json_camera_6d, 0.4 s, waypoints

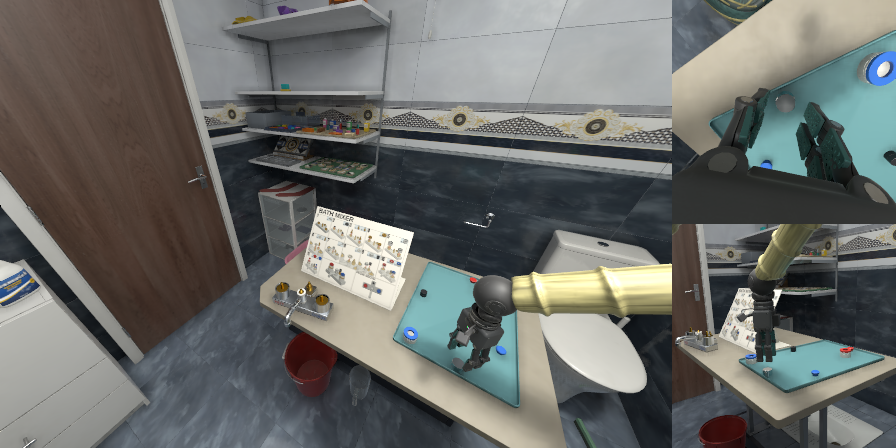R 356 356 618, 0 86 52, -24 -50 83, 48. Base. Camera 702, 0 -86 -51
{"arm": {"position": [0.356, 0.356, 0.618], "rotation": [-0.970, 0.125, -0.208, -0.243, -0.500, 0.831], "gripper": 0.048}, "base": [0.000, 0.000, 0.000]}

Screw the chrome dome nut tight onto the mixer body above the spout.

{"arm": {"position": [0.357, 0.394, 0.644], "rotation": [-0.970, 0.125, -0.207, -0.242, -0.500, 0.831], "gripper": 0.048}, "base": [0.000, 0.000, 0.001]}
